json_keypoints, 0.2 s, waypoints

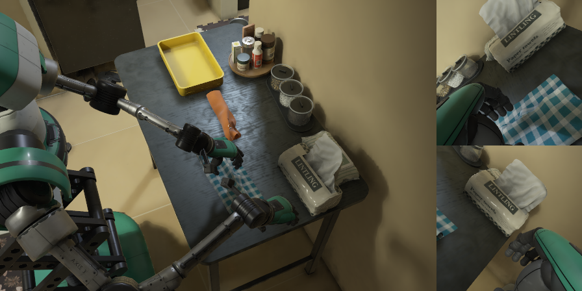R 585 -338 122, 0 -1 -100, 96 26 0, 50, tips 15 15 124, 21 79 125, 4 79 125, -13 80 122, -27 82 109. L 549 -96 69, 1 1 -100, -100 -3 -1, 50, tips 15 -15 124, 21 -80 125, 4 -79 125, -13 -79 122, -28 -82 109. Base. Camera 278 -775 1127, 21 58 -79, 93 -37 -2
{"right": {"points": [584.3, -336.7, 241.6, 551.2, -347.0, 121.6, 618.4, -328.7, 121.7], "thumb": [15.3, 14.7, 123.8], "index": [21.2, 79.4, 125.1], "middle": [4.3, 79.2, 125.1], "ring": [-12.9, 79.5, 121.8], "little": [-27.2, 81.9, 109.2]}, "left": {"points": [547.9, -97.1, 189.5, 514.5, -96.6, 69.0, 584.3, -94.7, 69.9], "thumb": [14.7, -14.6, 124.3], "index": [21.0, -79.6, 125.2], "middle": [4.1, -79.2, 125.5], "ring": [-12.5, -79.2, 122.0], "little": [-27.7, -82.1, 109.2]}, "base": [0.0, 0.0, 0.000]}

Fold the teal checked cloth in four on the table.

{"right": {"points": [584.3, -336.5, 241.9, 551.1, -346.8, 121.8, 618.6, -328.3, 122.0], "thumb": [15.2, 14.5, 123.8], "index": [21.2, 79.2, 124.7], "middle": [4.3, 78.8, 125.8], "ring": [-12.9, 79.7, 121.8], "little": [-27.2, 82.0, 109.1]}, "left": {"points": [559.5, -149.8, 173.1, 530.0, -150.7, 51.6, 600.2, -145.0, 55.0], "thumb": [14.5, -13.9, 124.6], "index": [20.9, -79.4, 126.0], "middle": [4.1, -79.6, 125.6], "ring": [-12.5, -79.4, 122.0], "little": [-27.7, -82.2, 109.2]}, "base": [-0.1, -0.5, 0.000]}
